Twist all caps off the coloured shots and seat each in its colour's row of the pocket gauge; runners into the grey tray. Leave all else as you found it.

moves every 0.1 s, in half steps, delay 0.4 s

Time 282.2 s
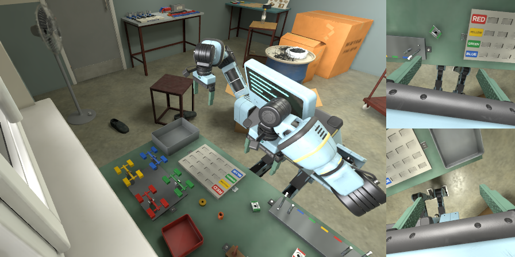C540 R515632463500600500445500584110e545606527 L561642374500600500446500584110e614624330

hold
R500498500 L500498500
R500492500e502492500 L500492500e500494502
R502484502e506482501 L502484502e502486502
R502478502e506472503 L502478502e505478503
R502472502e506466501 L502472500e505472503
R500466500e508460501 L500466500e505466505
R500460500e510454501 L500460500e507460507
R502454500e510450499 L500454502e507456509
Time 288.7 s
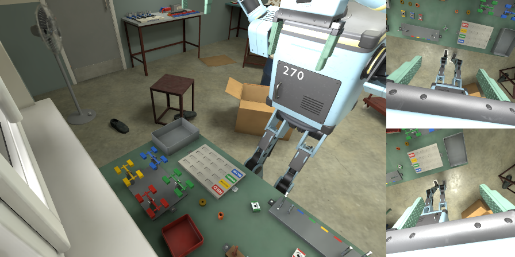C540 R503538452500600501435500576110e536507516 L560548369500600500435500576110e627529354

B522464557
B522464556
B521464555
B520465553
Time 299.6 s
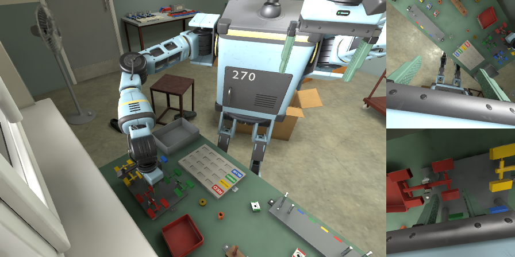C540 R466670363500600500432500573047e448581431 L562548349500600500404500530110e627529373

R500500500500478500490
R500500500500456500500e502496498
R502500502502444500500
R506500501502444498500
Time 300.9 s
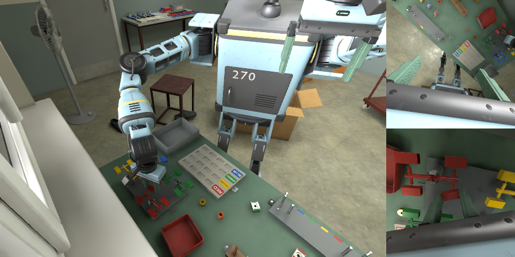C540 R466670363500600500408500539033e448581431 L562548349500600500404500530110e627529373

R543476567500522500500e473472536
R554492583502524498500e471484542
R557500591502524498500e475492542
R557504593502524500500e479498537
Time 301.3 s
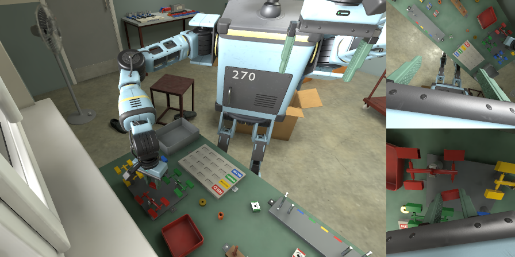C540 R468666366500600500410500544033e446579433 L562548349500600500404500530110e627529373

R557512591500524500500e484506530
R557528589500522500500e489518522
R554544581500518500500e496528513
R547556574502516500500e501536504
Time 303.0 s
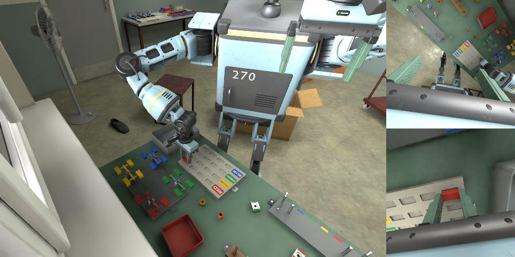C540 R496682411500600501432499573033e439586445 L562548349500600500404500530110e627529373

R500508498
R500508500
R500508500
R500506500
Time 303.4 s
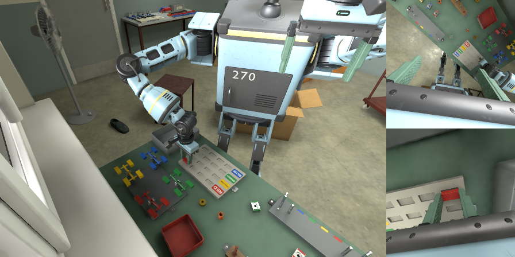C540 R496683411500600501432499573033e440587445 L562548349500600500404500530110e627529373

hold
hold
R500500500
hold
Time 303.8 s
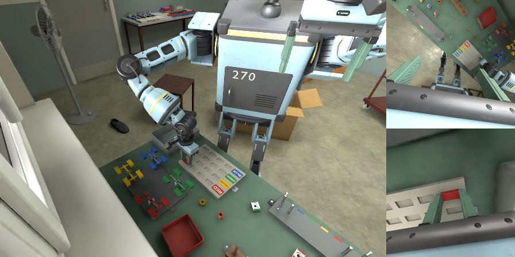C540 R496685411500600501432499573033e440588444 L562548349500600500404500530110e627529373

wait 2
R500500500500500500510
R500500500500500500505
hold
R500488498
R497470494
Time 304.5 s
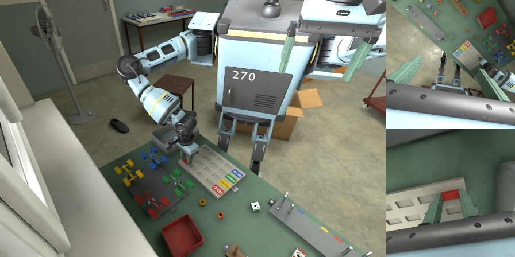C540 R496685411500600501432499573033e440588444 L562548349500600500404500530110e627529373

R485448478
R470432460500498500509
R460426443500496500500e489450508
R455430436500496500500e494452501
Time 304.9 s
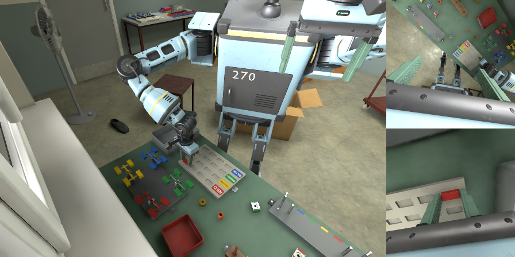C540 R496684411500600501432499573038e440588444 L562548349500600500404500530110e627529373

R448446426500496500500e499466494
R442468419500496500500e506480485
R440484415500496500500e513492474
R440494413500494500500e518500467
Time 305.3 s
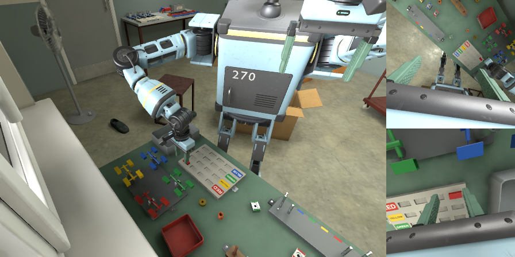C540 R491671403500600501431500572047e438580446 L562548349500600500404500530110e627529373

R440502413500494500500e521508463
R439500411498496500500e527510458
R438500414498496500500e530512455
R438500416500496500500
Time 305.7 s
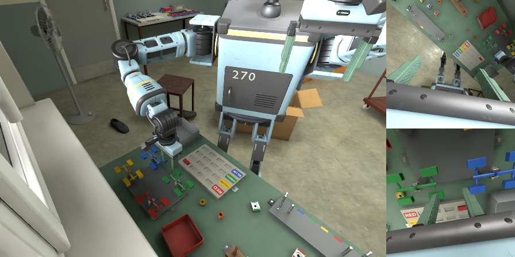C540 R478663386500600501429500570047e439574443 L562548349500600500404500530110e627529373

R448502426500496500500
R455506440498496502500
R470510460
R485514480
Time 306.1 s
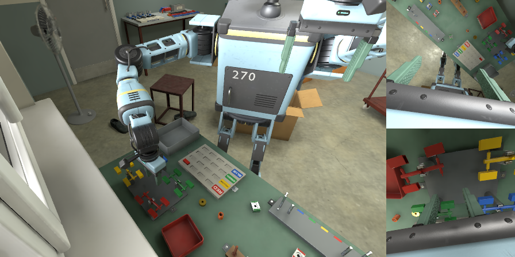C540 R465663367501600500426500567047e445577434 L562548349500600500404500530110e627529373

R493512493
hold
R500500500500500500500
hold
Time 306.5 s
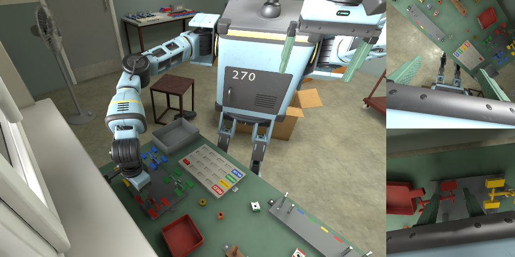C540 R456664353500600501424500565047e452581425 L562548349500600500404500530110e627529373

hold
R500510500
R498522498
R498524498
R500518500
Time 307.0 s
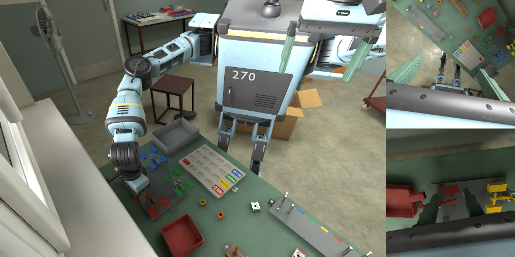C540 R455665353500600501424500565047e454583424 L562548349500600500404500530110e627529373

R500510500
hold
hold
R500500500500500500460
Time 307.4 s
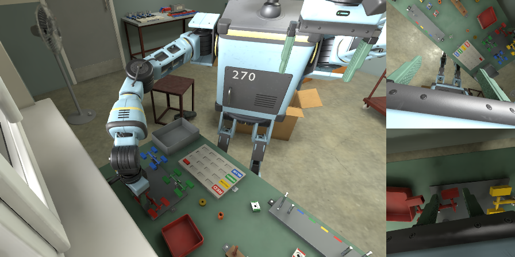C540 R455669352500600501424500565047e455585424 L562548349500600500404500530110e627529373

R500500500500500500460
R500500500500500500461
hold
hold
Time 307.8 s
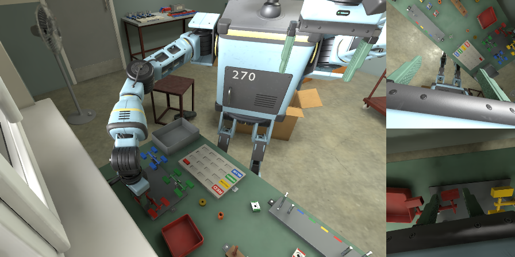C540 R455670352500600500424500565046e455586424 L562548349500600500404500530110e627529373

R500500500500518500500
R500500500500542500500e502494498
R500498498500554500500
R499500494498556500500
R500502498500538500500
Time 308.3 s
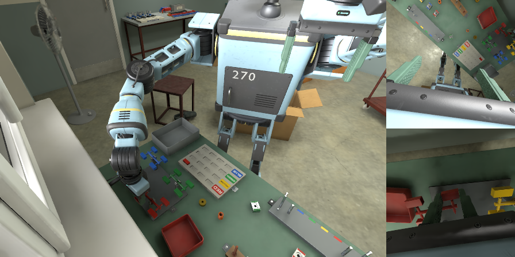C540 R455670352500600500424500565033e455586424 L562548349500600500404500530110e627529373

hold
hold
hold
R497492496
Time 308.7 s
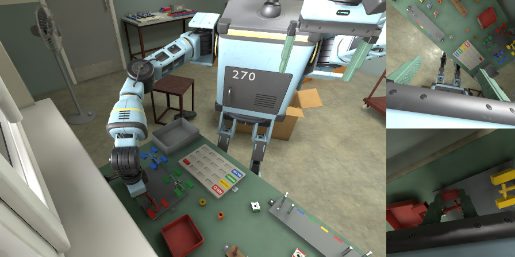C540 R455670352501600500451500587033e455585423 L562548349500600500404500530110e627529373

R497480494500496500500
R509468507500494500500
R526464527500492500500
R549476550500490500500e460462536
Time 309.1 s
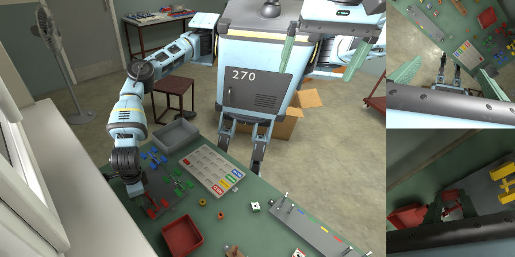C540 R455670352501600501457500590033e455585423 L562548349500600500404500530110e627529373

R566490566500488500500
R573498573502486500500
R575500573502486500500
R575502573500486500500
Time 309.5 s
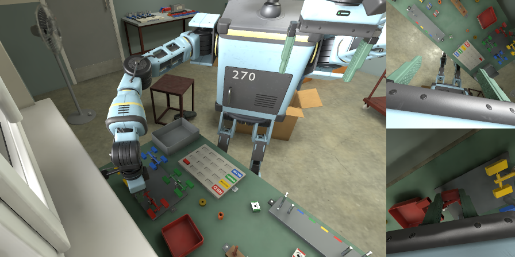C540 R457664354500600500454500589033e452581426 L562548349500600500404500530110e627529373

R575502573500486498500e485488520
R575502573502488498500e492488513
R575506573502488500500
R572518571500488500500
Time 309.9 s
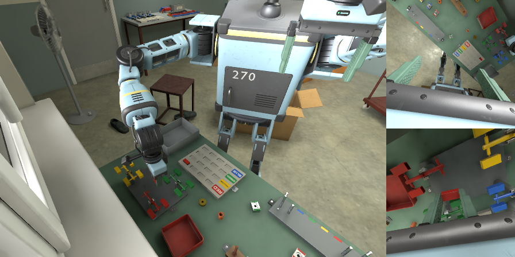C540 R472663369500600500445500584033e445576434 L562548349500600500404500530110e627529373

R568536569502490500500
R561550562502494500500
R554558553500496500500e515536480
R540562539e518536481
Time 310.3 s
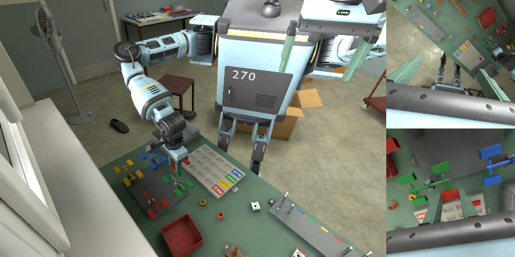C540 R488663385500600500437500578033e442574438 L562548349500600500404500530110e627529373

R523558523
R509542509
R503530506
R500512500
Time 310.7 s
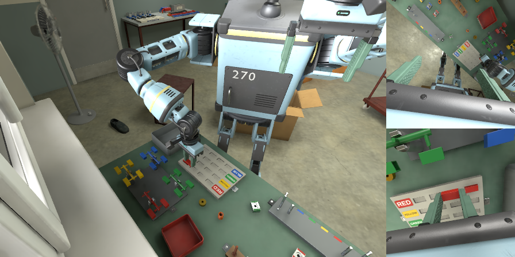C540 R501673399500600501433499574033e444581435 L562548349500600500404500530110e627529373

hold
hold
R500502500500498500500
R500504500
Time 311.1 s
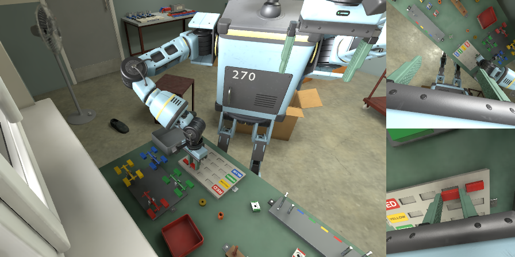C540 R505683402500600501433500574033e447587433 L562548349500600500404500530110e627529373

R500508500
R498508498
R500508500
R500508500
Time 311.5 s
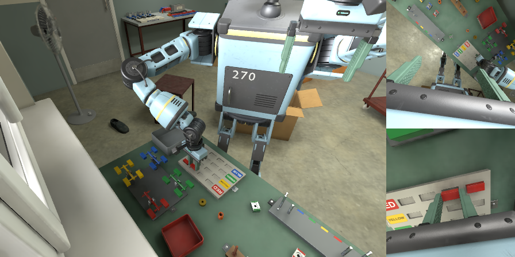C540 R505683402500600501433500574033e447587433 L562548349500600500404500530110e627529373

hold
R500502500
hold
hold
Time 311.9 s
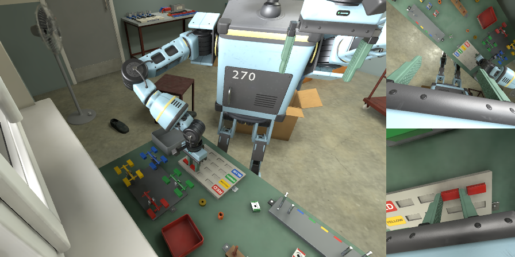C540 R505685402500600501432500574033e447588433 L562548349500600500404500530110e627529373

R500500500500500500510
R500500500500500500505
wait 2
R500492498
R497476496
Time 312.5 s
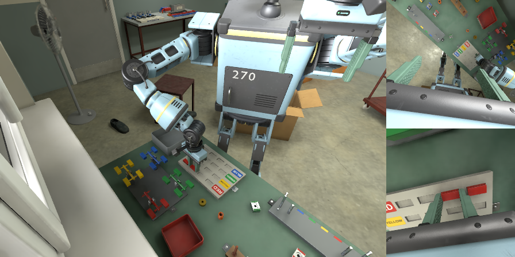C540 R505685402500600500432500574039e448589433 L562548349500600500404500530110e627529373

R492454483
R481434462e492454499
R472426443500498500509e494446497
R466428432e497452494
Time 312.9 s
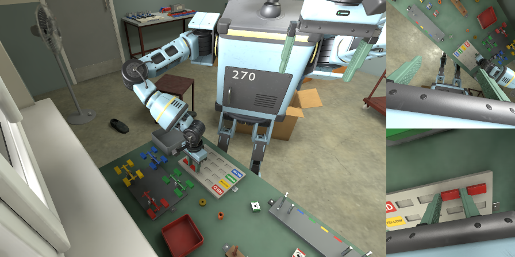C540 R505685402500600500432500574038e447588433 L562548349500600500404500530110e627529373

R463442424
R458460417
R455476409500498500500
R453492408e526500470
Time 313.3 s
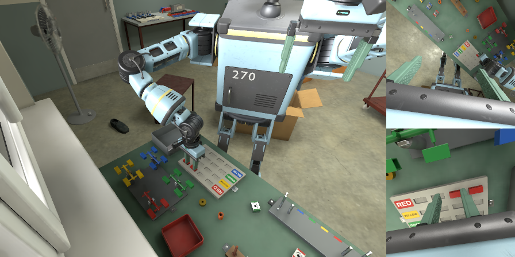C540 R501672395500600500432500573043e446580433 L562548349500600500404500530110e627529373

R453500408e531506463
R453500408500498500500e535512463
R458504417e537520463
R464500428e536516467
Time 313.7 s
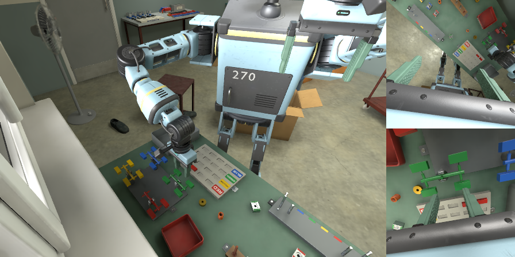C540 R492663377500600500431500573047e447575430 L562548349500600500404500530110e627529373

R475508451e531516476
R484512474
R494512489
hold
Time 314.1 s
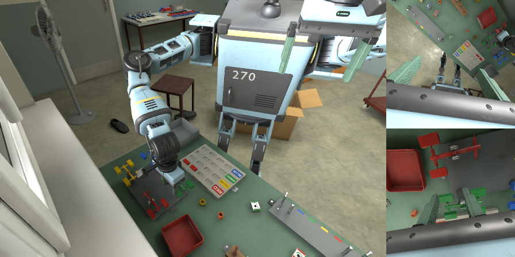C540 R482663357501600501431500572047e455578422 L562548349500600500404500530110e627529373

hold
hold
hold
R498512500
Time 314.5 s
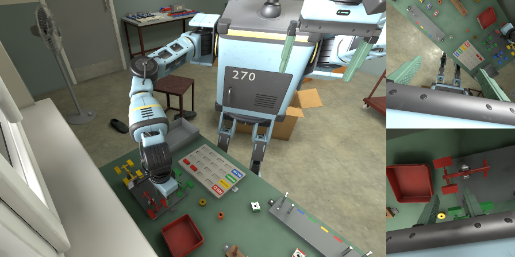C540 R479665350500600501431500572047e460581418 L562548349500600500404500530110e627529373

R498524498
R500524498
R500516498
R500508500
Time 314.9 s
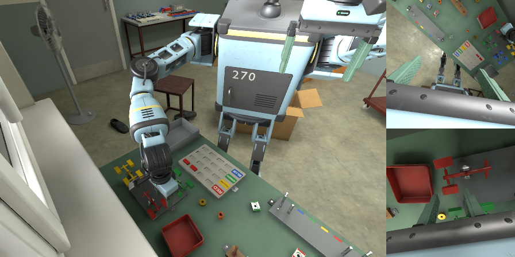C540 R479665350500600501431500572047e460581418 L562548349500600500404500530110e627529373

hold
hold
R498500500500500500460
R498500500500500500460
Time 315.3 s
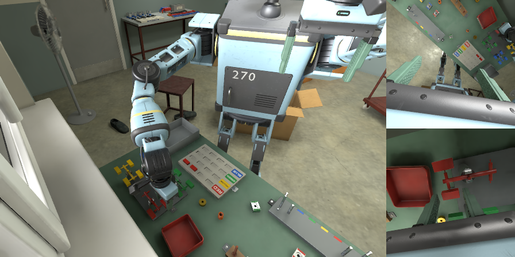C540 R478669349500600501431500572047e461584418 L562548349500600500404500530110e627529373

R500500500500500500460
R500500500500500500490
R500500500500504500490
R500500500500524500490
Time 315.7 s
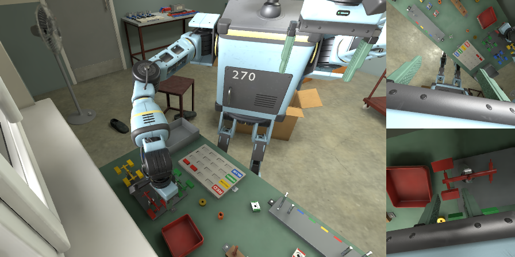C540 R478670349500600501430500572036e461584418 L562548349500600500404500530110e627529373

R500500500500544500500
R500500502502554500500
R501500504502554500500e502494498
R500502502500534500500
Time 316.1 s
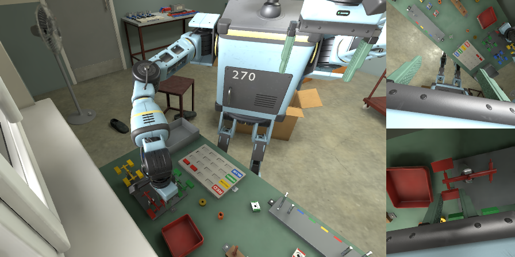C540 R478670349500600500433500574033e461584418 L562548349500600500404500530110e627529373

hold
hold
R505492503500496500500
R510480511500492500500
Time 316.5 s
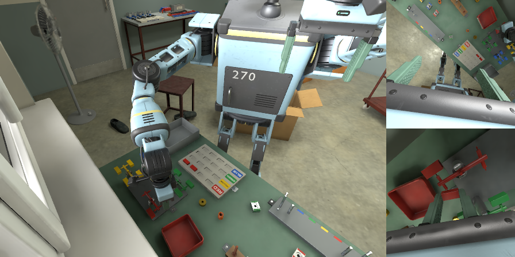C540 R478669349500600500464500593033e461584418 L562548349500600500404500530110e627529373

R522468525500488500500
R536464541500484500500
R551476562500480500500
R563492578502480500500e473476524
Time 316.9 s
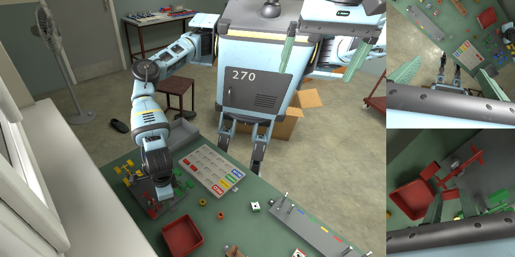C540 R479668350500600500465500594033e461583418 L562548349500600500404500530110e627529373

R568500584502478500500e478482519
R568502584500478500500e484488516
R566516584500478498500e491500509
R565530580502480498500e500510502
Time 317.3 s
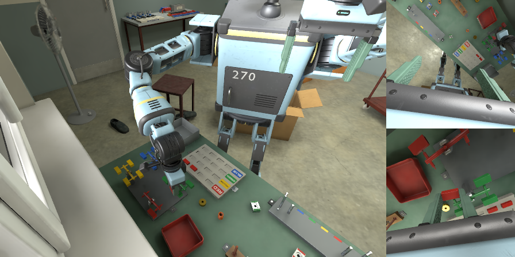C540 R488663361500600500453500588033e455577422 L562548349500600500404500530110e627529373

R561550574502484500500e509526493
R553558563500486500500
R539564549
R522560531
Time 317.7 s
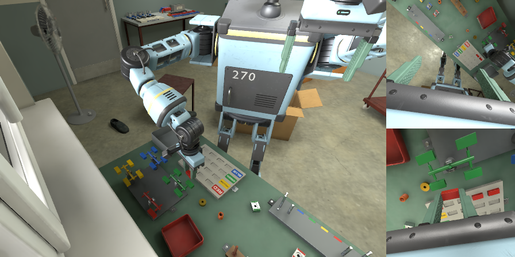C540 R502665379500600500439500579033e451574426 L562548349500600500404500530110e627529373

R510546515500500500500
R503530504
R500516500
hold
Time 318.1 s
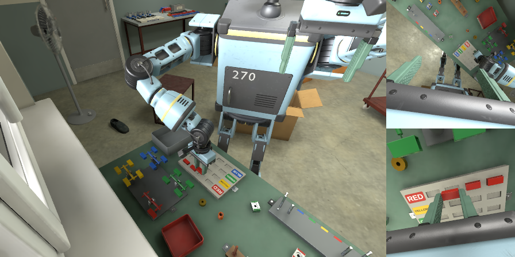C540 R512677392500600501433500574033e454582424 L562548349500600500404500530110e627529373

hold
hold
R500502500
R500504500
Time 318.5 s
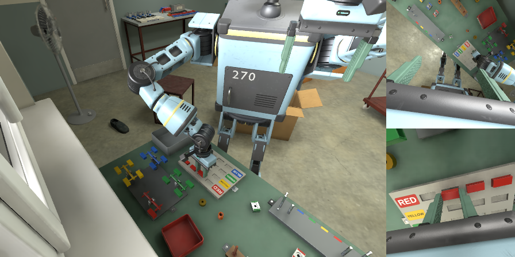C540 R513683393500600500433500575033e455587424 L562548349500600500404500530110e627529373

R498506500
R498508500
R500510500
R500508500
R500504500
hold
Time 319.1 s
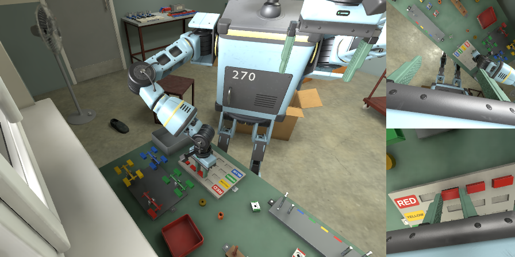C540 R513684393500600500433500575033e455587424 L562548349500600500404500530110e627529373

hold
R500502500500500500510
R500502500500500500505
hold
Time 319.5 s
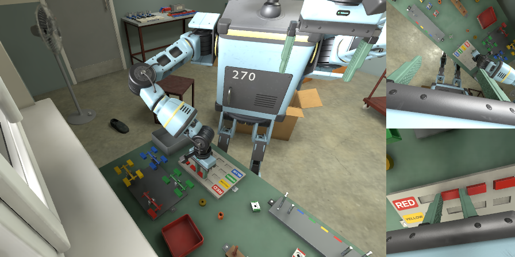C540 R513685393500600500433500575033e456588424 L562548349500600500404500530110e627529373

hold
R500490500e501488496
R498474498
R488454486
R473436467
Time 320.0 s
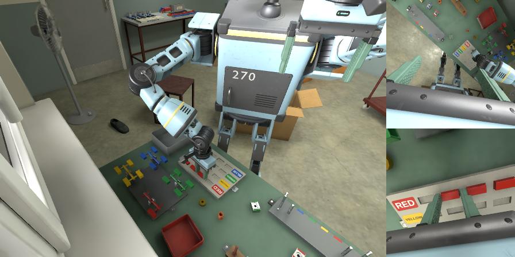C540 R513685393500600500433500575038e456588424 L562548349500600500404500530110e627529373

R461426453500498500509
R454426444e485450508
R445442437e491462505
R440462428502498500500e498480500
